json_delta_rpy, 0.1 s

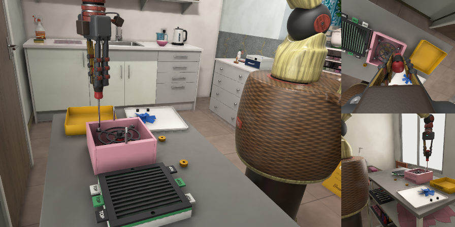R 705 128 244, -1 0 -100, 74 -67 -1, 29. Camera 510 848 434, -4 -93 -37, -100 2 7

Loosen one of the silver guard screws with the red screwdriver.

{"arm": {"position": {"x": 0.7, "y": 0.1, "z": 0.3}, "rotation": {"roll": 0.0, "pitch": -0.2, "yaw": -13.0}, "grip": 0.16}}
